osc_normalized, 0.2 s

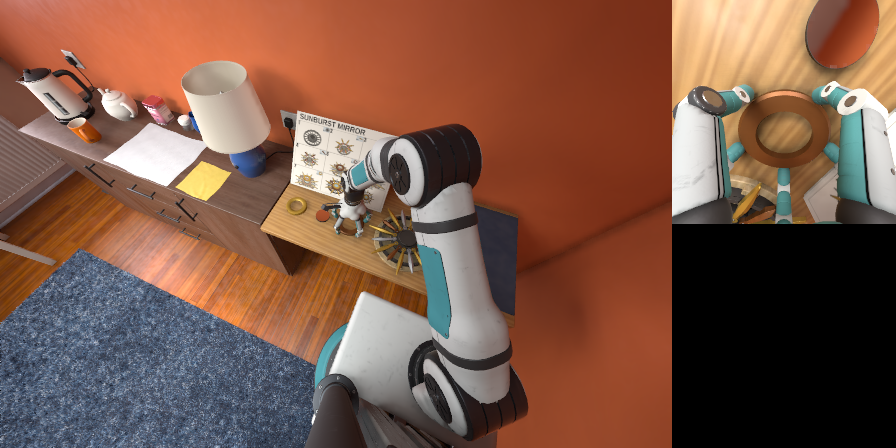R 467 357 15, 0 0 -100, 92 -39 0, 111, tips 0 -66 147, 60 -20 147, 37 51 146, -37 50 147, -59 -19 147. Base. Camera 3 216 830, 46 20 -87, 40 -91 0

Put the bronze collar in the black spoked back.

[0.000, 0.000, 0.000, 0.000, 0.000, 0.000, -0.16, 0.000, 0.041, 0.000, -0.049, 0.018, -0.006, -0.023, -0.030, -0.006, 0.033, -0.042, -0.006, 0.050, 0.016, -0.006, 0.000, 0.000, 0.000]
